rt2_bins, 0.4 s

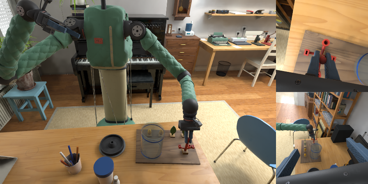R 609 -57 685, 26 89 -37, 91 -11 39, 110. L 733 541 118, 40 1 -92, 2 -100 0, 13. Camera 1322 226 840, -84 2 -55, 2 100 2

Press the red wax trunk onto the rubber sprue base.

0 128 128 128 128 128 128 0 118 118 155 128 128 130 255
